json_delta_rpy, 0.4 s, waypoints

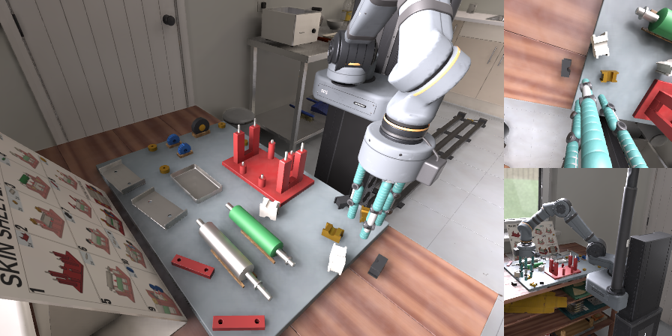R 487 344 62, 0 0 -100, 86 -50 0, 45. Base. Camera 914 474 467, -54 -60 -60, -76 65 3

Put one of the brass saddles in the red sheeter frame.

{"arm": {"position": {"x": -29.8, "y": -5.5, "z": 0.0}}, "base": {"forward": -0.3, "left": 0.0, "turn_left": 0.0}}
